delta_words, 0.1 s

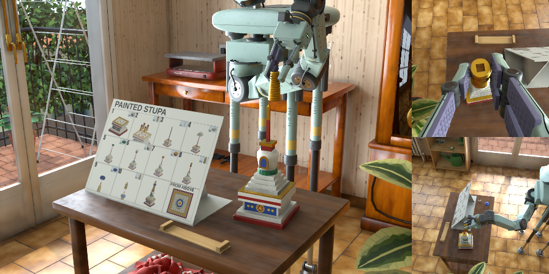R 177 223 1270, -40 77 -50, -78 0 63, 25. Base. Camera 606, -1 29 96, 100 2 0

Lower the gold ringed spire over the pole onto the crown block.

R left 10 near 11 ccw 1 close 25 B500500500
